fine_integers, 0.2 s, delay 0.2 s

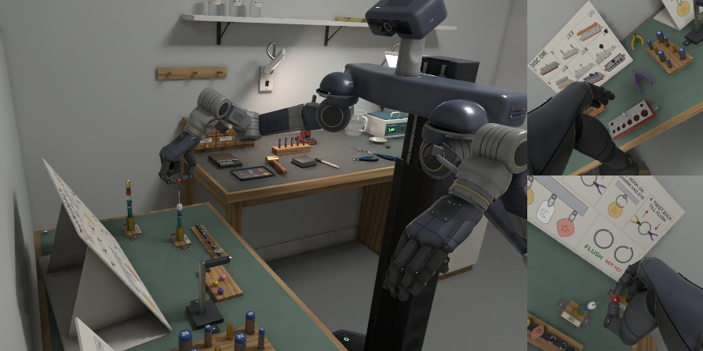R 574 -223 172, 0 0 -100, 100 8 0, 3, tips 18 34 106, 19 58 108, 6 45 64, -10 42 57, -22 41 52. L 383 420 232, 0 0 -100, -100 0 0, 96, tips 15 12 123, 21 -106 124, 4 -106 125, -13 -107 122, -28 -104 102. Base. Camera 897 806 617, -46 -81 -36, -88 48 5
57422,-22263,17211,-21348,-23028,-27,259,1779,3361,10632,1870,5784,10777,627,4457,6437,-1036,4178,5744,-2152,4105,5226,38288,42029,23217,22196,-22191,-8,9600,1508,1200,12308,2108,-10566,12423,400,-10620,12530,-1252,-10691,12154,-2813,-10437,10222,0,0,0

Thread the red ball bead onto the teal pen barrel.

57420,-22073,17132,-21374,-23025,-3,0,1842,3730,10419,1934,5409,10657,629,4462,6434,-1058,4203,5715,-2108,4101,5221,38284,42048,23221,22206,-22199,-9,9600,1508,1200,12308,2108,-10565,12424,400,-10618,12530,-1252,-10691,12154,-2812,-10437,10222,7,-4,-3
